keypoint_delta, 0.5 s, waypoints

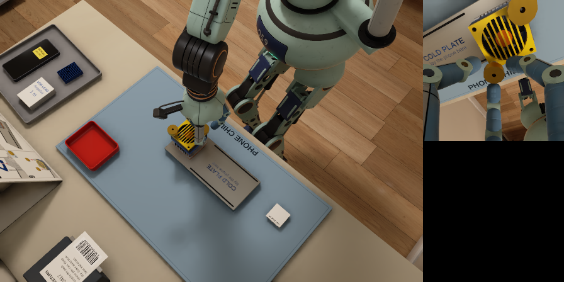R -22 774 432, 0 100 0, 16 0 99, 33, tips 0 -25 147, 21 12 147, -21 12 147. Base. Camera 888, -1 89 46, 100 1 0

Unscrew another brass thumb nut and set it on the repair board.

R500500500503500513498500487t500507500i494496500m507496500 B500500500
